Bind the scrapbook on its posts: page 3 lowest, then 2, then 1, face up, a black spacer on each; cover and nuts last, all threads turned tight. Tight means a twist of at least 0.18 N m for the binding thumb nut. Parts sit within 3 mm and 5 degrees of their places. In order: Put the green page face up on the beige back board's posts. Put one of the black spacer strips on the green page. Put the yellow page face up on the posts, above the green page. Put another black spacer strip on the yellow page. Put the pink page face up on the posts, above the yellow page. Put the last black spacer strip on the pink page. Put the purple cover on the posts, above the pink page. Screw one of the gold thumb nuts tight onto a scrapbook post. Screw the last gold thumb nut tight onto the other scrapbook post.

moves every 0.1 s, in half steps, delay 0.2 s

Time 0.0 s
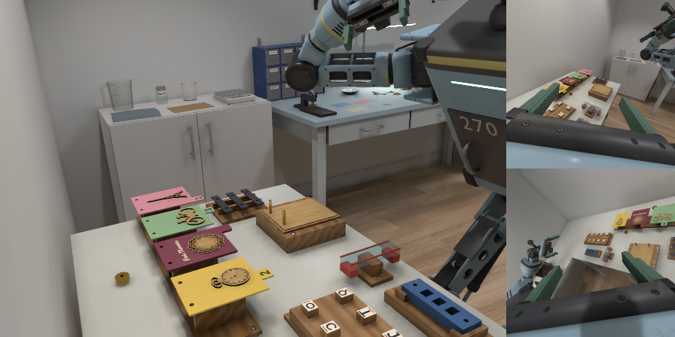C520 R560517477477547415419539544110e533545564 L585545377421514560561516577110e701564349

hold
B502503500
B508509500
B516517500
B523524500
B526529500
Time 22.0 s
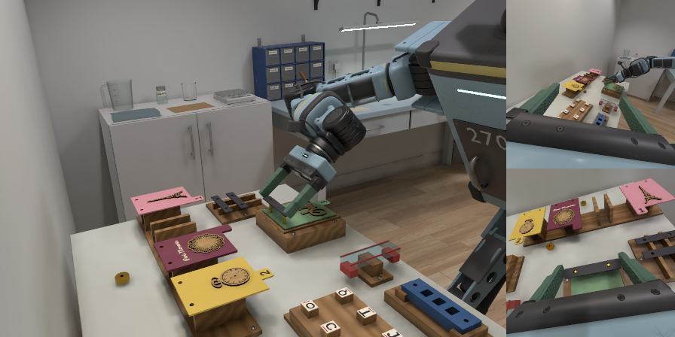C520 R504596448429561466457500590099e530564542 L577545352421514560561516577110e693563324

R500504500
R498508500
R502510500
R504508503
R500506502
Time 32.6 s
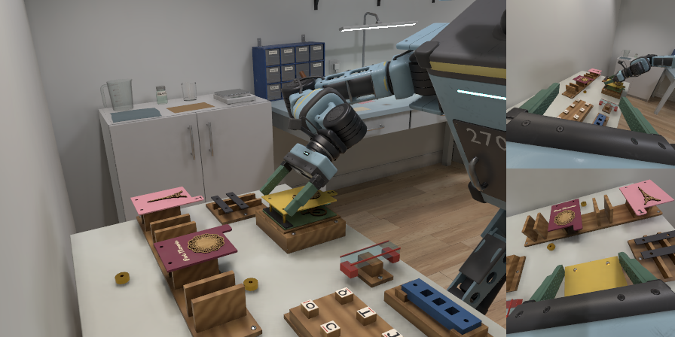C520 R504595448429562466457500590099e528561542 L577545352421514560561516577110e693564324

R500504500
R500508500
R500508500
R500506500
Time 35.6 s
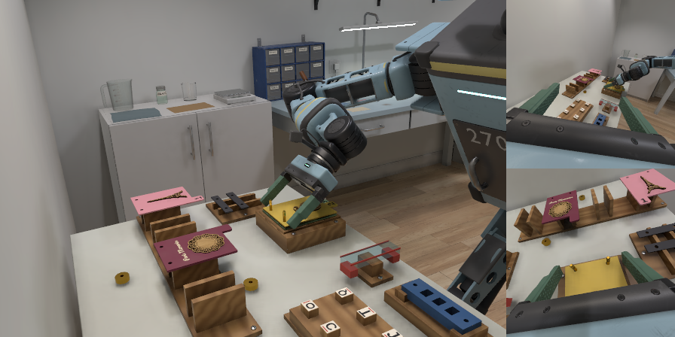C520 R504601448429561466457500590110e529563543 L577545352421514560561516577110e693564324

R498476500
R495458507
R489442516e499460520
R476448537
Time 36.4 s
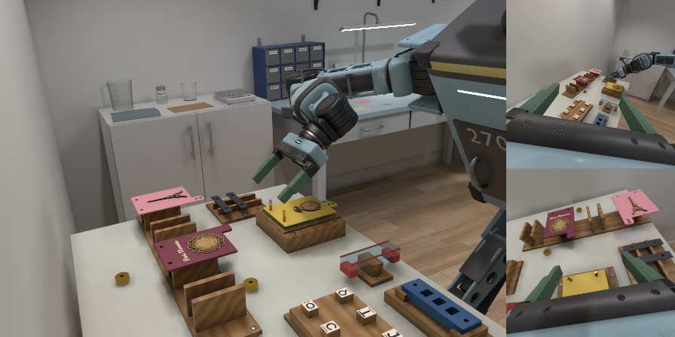C520 R499590456429561466457500590110e532555552 L577545351421514560561516577110e693564324

R443502586500498500500
R449516575
R462542559
R476554537e516500515
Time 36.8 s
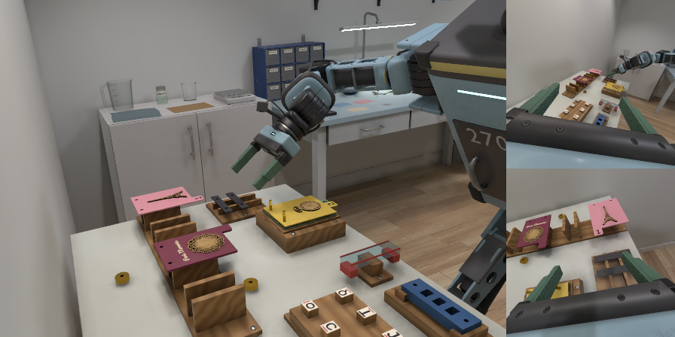C520 R487590474429562466457500590110e544551568 L577545351421514560561516577110e693564324

R489548516e504502503
R498530502
R502516498
hold
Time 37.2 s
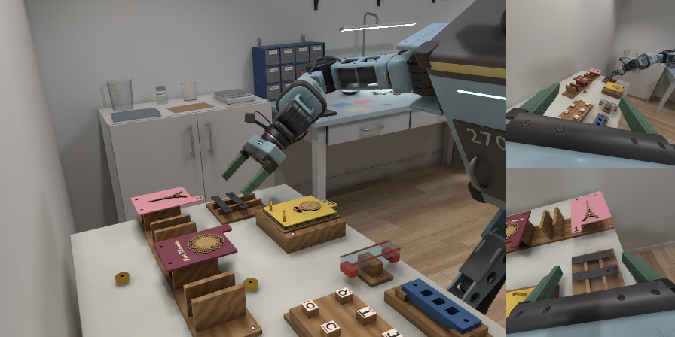C520 R481599483429561466457500590110e548551572 L577545352421514560561516577110e693563324

hold
hold
hold
R500512500
R498526500
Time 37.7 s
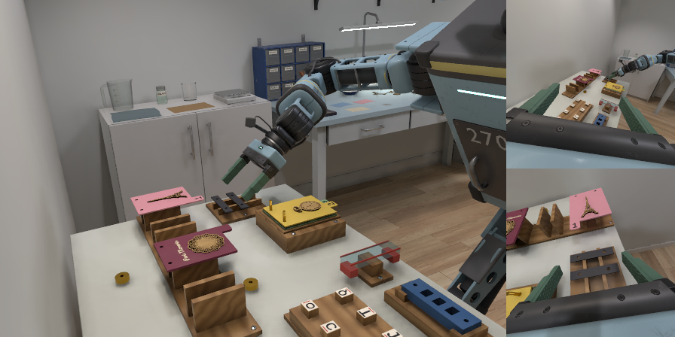C520 R481601483429562466457500590110e548551572 L577545352421514560561516577110e693563324

R498530500
R500524500
R502516500
hold
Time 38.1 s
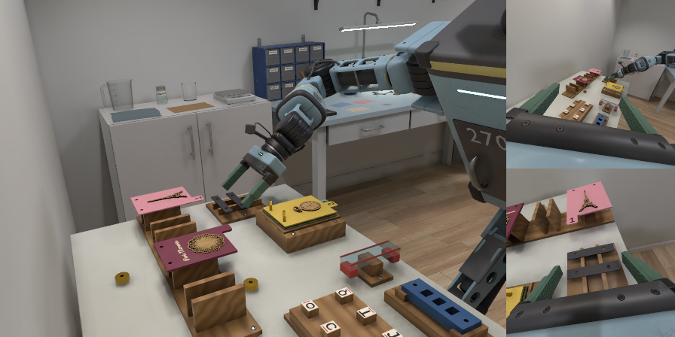C520 R481606483429562466457500590110e547553571 L577545352421514560561516577110e693563324

hold
R500500500500500500460
R500500500500500500460
R500500500500500500460
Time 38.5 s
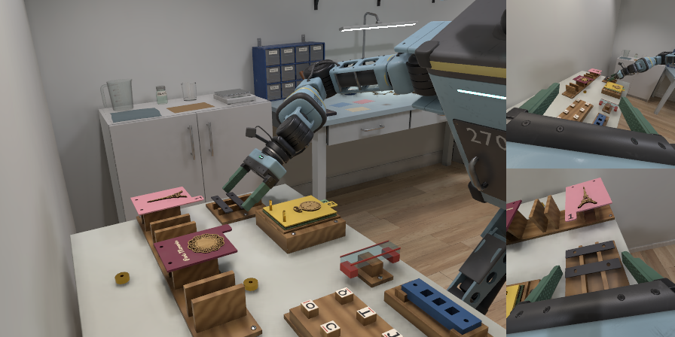C520 R481607483429562466457500590110e547553571 L577545352421514560561516577110e693563324

R500500500500500500490
R500500500500500500490
R500500500500500500490
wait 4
R500484500
R500464500
R500438498
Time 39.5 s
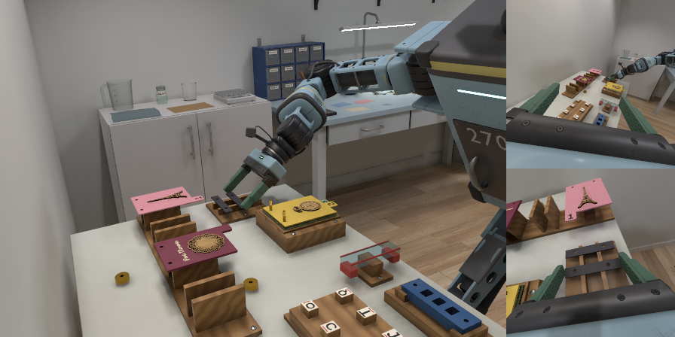C520 R481607483429561466457500590099e547553571 L577545352421514560561516577110e693563324

R503424492
R520432467
R538454439e465496466
R550478421
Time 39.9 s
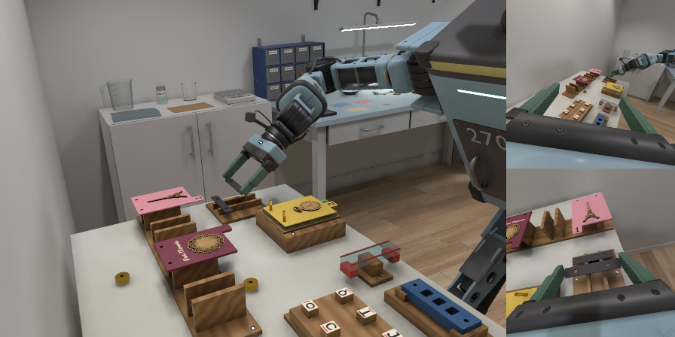C520 R481596482429561466457500590099e548550572 L577545352421514560561516577110e693563324

R553492415500502500500
R555500414
R556502416
R552504421e453520415
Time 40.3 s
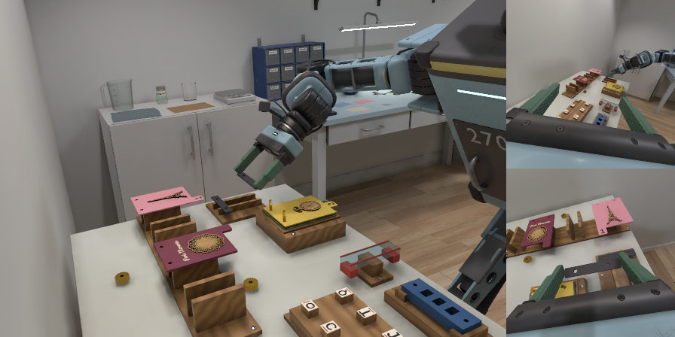C520 R491589467429562466457500590099e539552562 L577545352421514560561516577110e693563324

R544506432
R528516456
R514526478
R505520493
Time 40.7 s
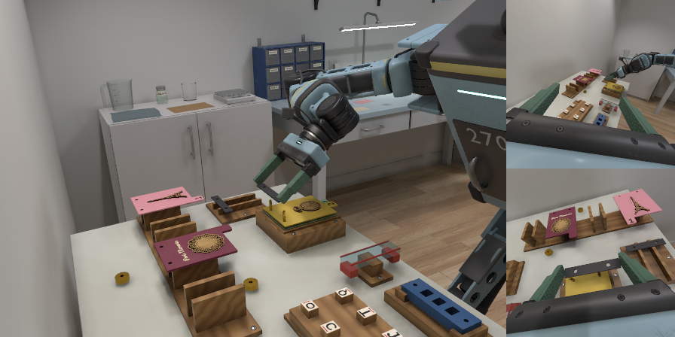C520 R502590451429561466457500591099e529557545 L577545351421514560561516577110e693563324

R502508498
hold
hold
hold
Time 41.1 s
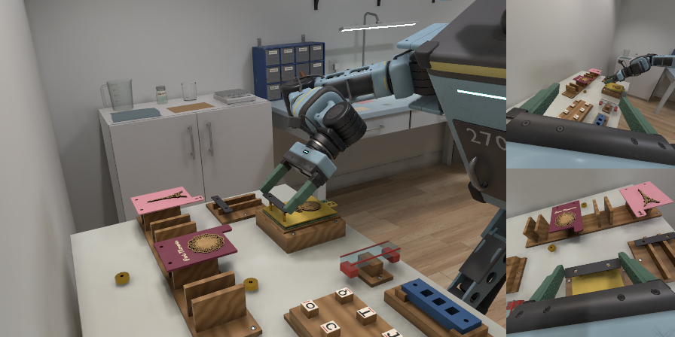C520 R504594448429561466457500590099e528560542 L577545352421514560561516577110e693563324

R500502502
R500506502
R500506502500498500500
R500506500
R500506500
R500508500
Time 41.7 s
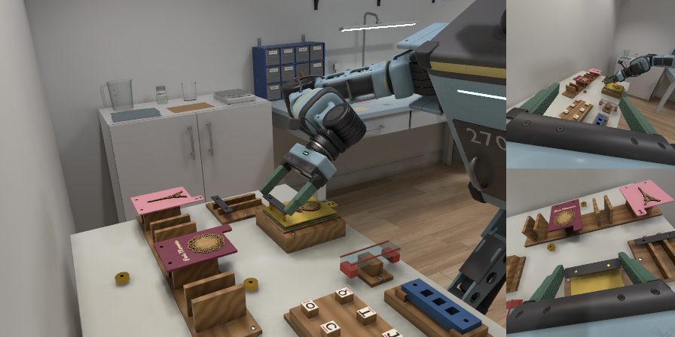C520 R504594448429562466457500590099e528560543 L577545352421514560561516577110e693564324

hold
hold
hold
R498504500
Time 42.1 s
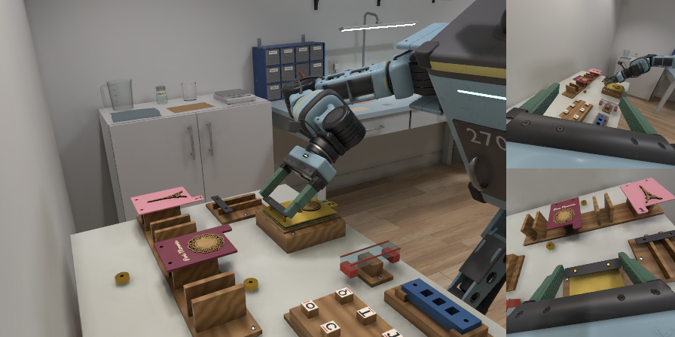C520 R504596448429562466457500590099e529561543 L577545352421514560561516577110e693564324

R498508500
R502510500
R504508501
R500506500
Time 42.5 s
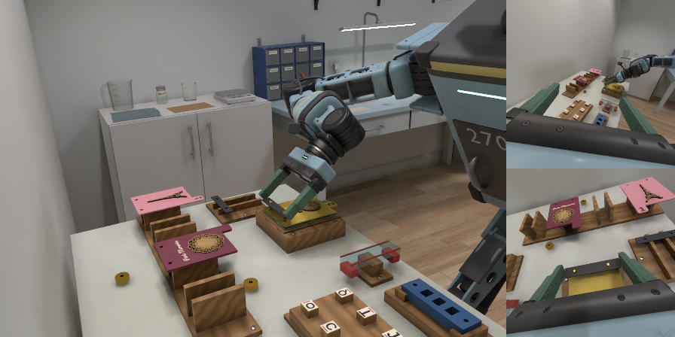C520 R503597448429561466457500590099e529561543 L577545352421514560561516577110e693564324

R496504499
R498504500
R504504503
R504504501
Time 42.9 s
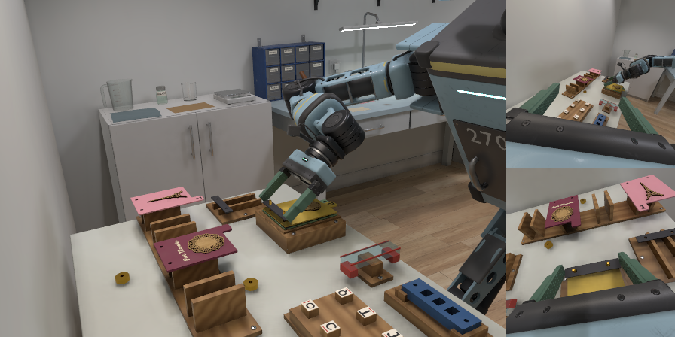C520 R503598448429562466457500590099e529562543 L577545352421514560561516577110e693564324

R500504498
R498506498
R498506500
R500506500
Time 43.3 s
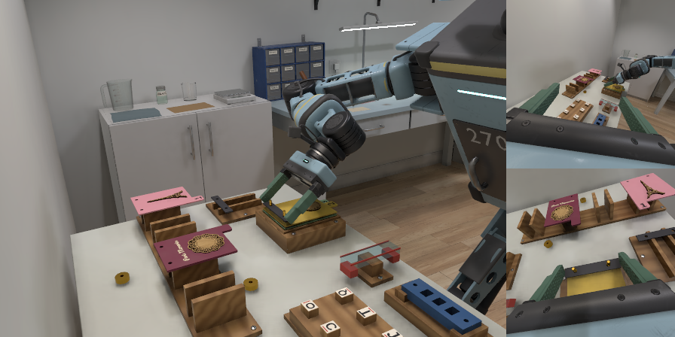C520 R504599448429561466457500590099e529562543 L577545352421514560561516577110e693564324

R500506500
hold
R500502500
hold
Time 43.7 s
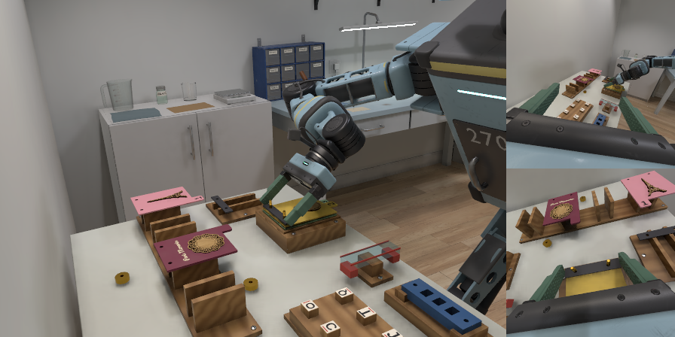C520 R504600448429562466457500590099e529563543 L577545352421514560561516577110e693564324

hold
R500500500500500500511
hold
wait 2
R500492500
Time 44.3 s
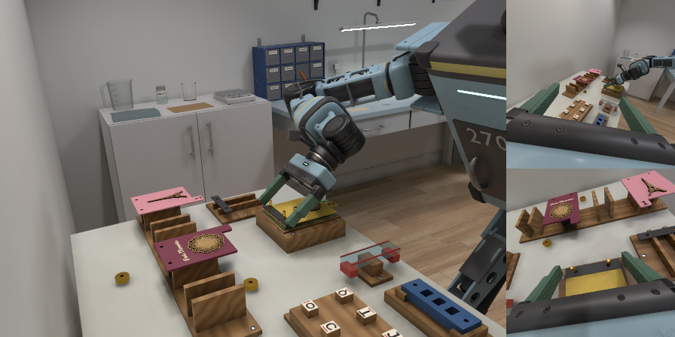C520 R504600448429561466457500590110e529563543 L577545352421514560561516577110e693564324

R500476500e494480497
R489458502e495474503
R471446505e497466508
R443456511
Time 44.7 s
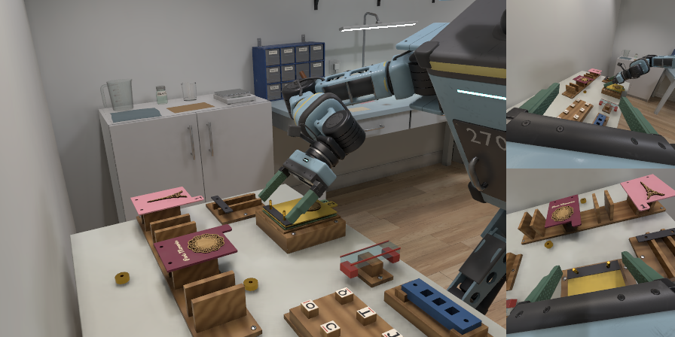C520 R504597448429561466457500590110e529561543 L577545352421514560561516577110e693564324

R416480516
R401498520
R397502521500500502500
R397502521
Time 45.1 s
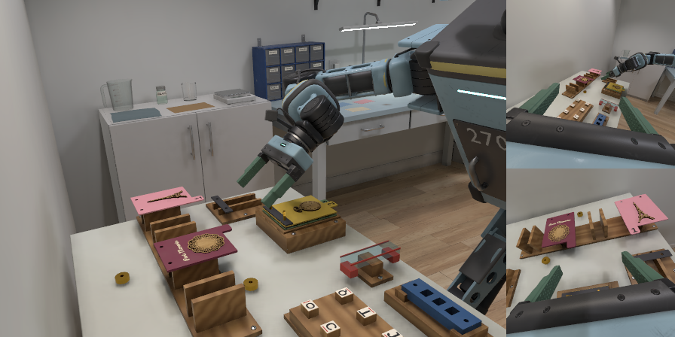C520 R490590451429562466457500590110e529556546 L577545352421514560561516577110e693564324

R397504519e498490500
R397504519e493488491
R395504521e492494487
R397504521e489500478
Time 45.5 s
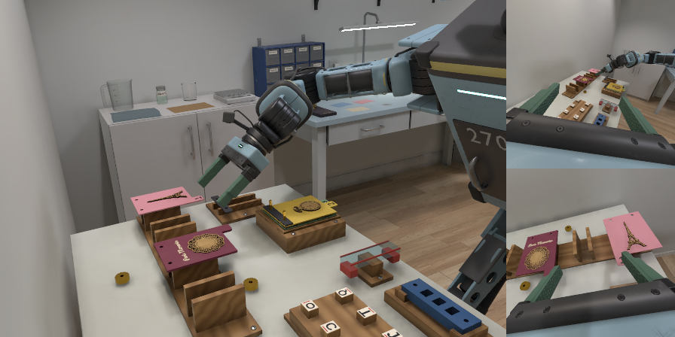C520 R468590455429561466457500590110e530554548 L577545352421514560561516577110e693563324

R397504519500500502500e488498474
R402504518e485496467
R406504519e484498461
R420502515e484496461
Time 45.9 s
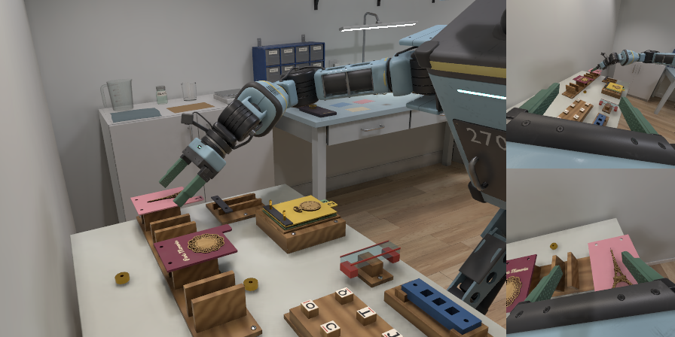C520 R445591459428561465457500590110e527553543 L577545352421514560561516577110e693563324

R441502511
R467502505
R486500502
hold
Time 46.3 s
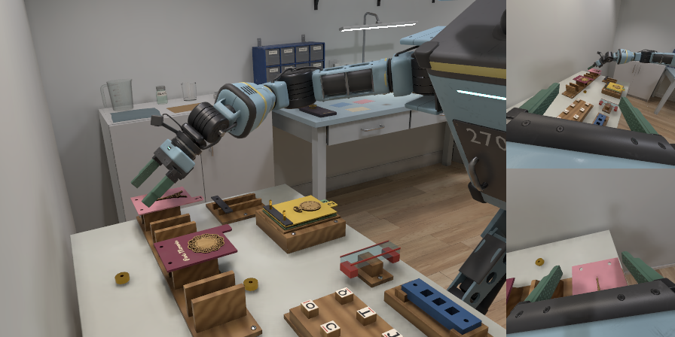C520 R430592462428561465457500590110e524553536 L577545352421514560561516577110e693564324

hold
hold
hold
R500512500500502500500
R500524500
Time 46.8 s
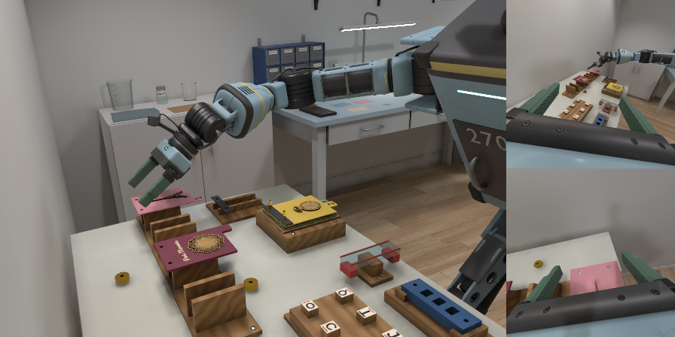C520 R429592462428560465457500590110e524553534 L577545352421514560561516577110e693564324

R498528500
R500524502
R500514500
hold
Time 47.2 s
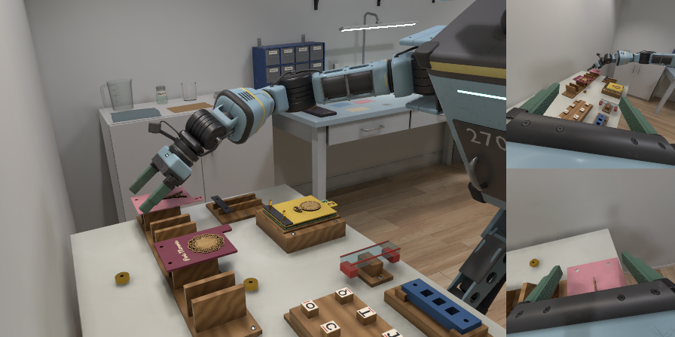C520 R429596462428560466457500590110e524554534 L577545352421514560561516577110e693564324

R500500500
R500500502500500500460
R500500502500500500460
R500500500500500500460
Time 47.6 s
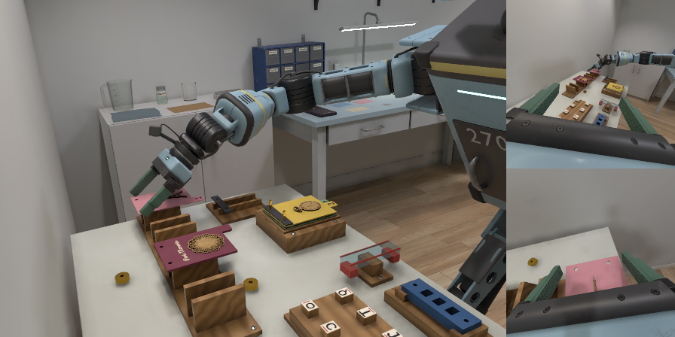C520 R429597462428560466457500590110e524555533 L577545352421514560561516577110e693564324

R500500500500500500490
R500500500500500500490
R500500500500500500490
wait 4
R500484500
R506466499
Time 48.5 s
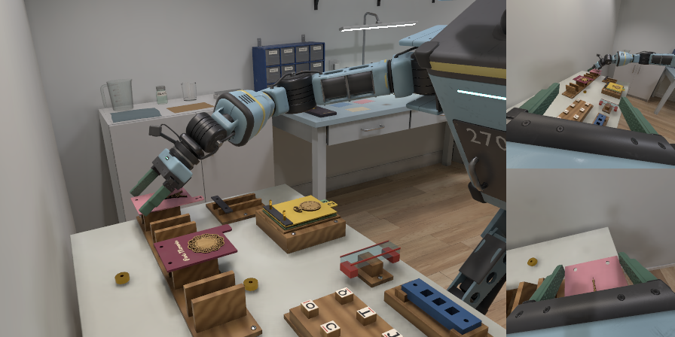C520 R429597462428560466457500590099e524555533 L577545352421514560561516577110e693564324

R532458493
R563466488
R588482482
R601494480e517496543
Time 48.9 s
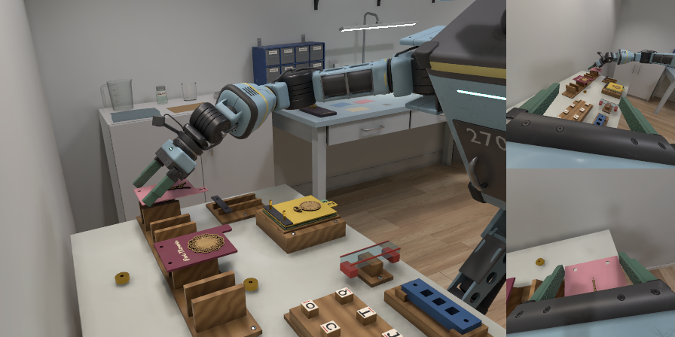C520 R433591461428560466457500590099e525553536 L577545352421514560561516577110e693564324

R605500479e516498537
R607500479e514502529
R607502479e511506520
R607502479e508506513
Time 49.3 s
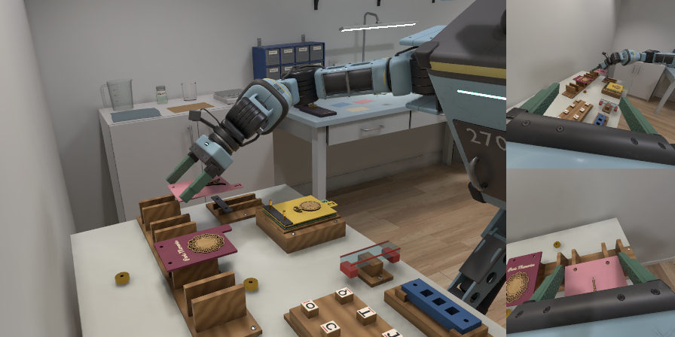C520 R455589458428560466457500590099e528553545 L577545352421514560561516577110e693564324

R607502479e505506507
R607502479e501508496
R607502479e497510491
R607504477e493512483
